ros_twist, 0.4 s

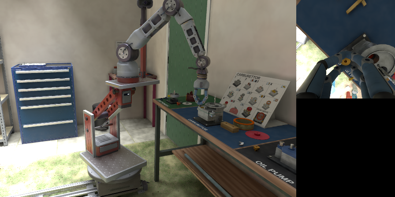R 690 222 108, 0 0 -100, 83 55 0, 0, tips 19 -3 145, 18 4 146, -18 3 146, -18 -3 146. Base. Camera 1515 -885 473, -75 62 -25, 63 77 1

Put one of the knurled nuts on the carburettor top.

twist: {linear: {x: 0.000, y: 0.000, z: -0.001}, angular: {x: 0.00, y: 0.00, z: -0.52}}
gripper: {position: 0.000}
thumb: {thumb_x: 0.000, thumb_y: 0.000, thumb_z: 0.000}
index: {index_x: 0.000, index_y: 0.000, index_z: 0.000}
middle: {middle_x: 0.000, middle_y: 0.000, middle_z: 0.000}
ring: {ring_x: 0.000, ring_y: 0.000, ring_z: 0.000}
cmd_vel: {linear: {x: 0.000, y: 0.000}, angular: {z: 0.000}}
